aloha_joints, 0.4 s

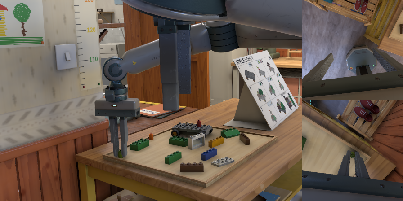R joints 94 29 -116 55 -73 73 -66, 775 -329 828, 0 0 -100, 100 -4 0, 15. L joints 104 28 -79 110 -72 102 -95, 515 88 1090, 0 0 -100, 0 -100 0, 128. Torso joints 652. Base. Camera 404 717 1212, 24 -95 -20, -97 -24 -5
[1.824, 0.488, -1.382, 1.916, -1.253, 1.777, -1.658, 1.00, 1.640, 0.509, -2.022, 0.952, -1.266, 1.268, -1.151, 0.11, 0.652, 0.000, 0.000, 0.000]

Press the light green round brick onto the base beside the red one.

[1.824, 0.487, -1.382, 1.918, -1.253, 1.777, -1.656, 1.00, 1.749, 0.592, -2.044, 1.089, -1.256, 1.314, -0.980, 0.00, 0.653, 0.000, 0.000, 0.000]
